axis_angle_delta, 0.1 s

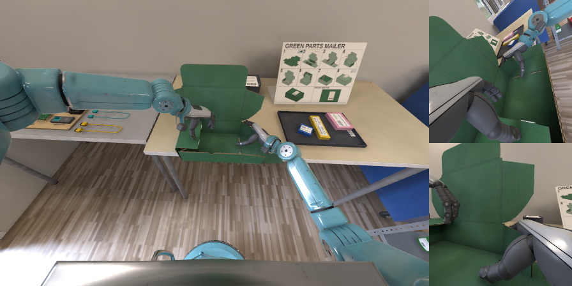R 590 -114 825, 27 74 -62, 93 -3 37, 68, tips 24 6 125, 20 89 125, 4 89 125. L 551 48 896, 1 0 -100, -62 78 -1, 72, tips 19 -2 124, 21 -90 125, 4 -90 125. Base. Head 0 52. Camera 158 0 1317, 62 0 -79, 0 -100 0

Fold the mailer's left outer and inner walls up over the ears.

right position: -0.1 0.0 -0.3; rotation: -0.75 -0.63 0.18 1.0; gripper: 6.6; thumb: -0.9 0.0 0.0; index: 0.1 -0.2 0.1; middle: 0.0 0.0 0.0
left position: 0.1 0.2 0.4; rotation: -0.76 0.15 0.64 0.3; gripper: 7.9; thumb: -0.1 0.4 0.0; index: 0.0 -0.6 0.0; middle: 0.0 -0.5 0.0
base: 0.0 0.0 0.0
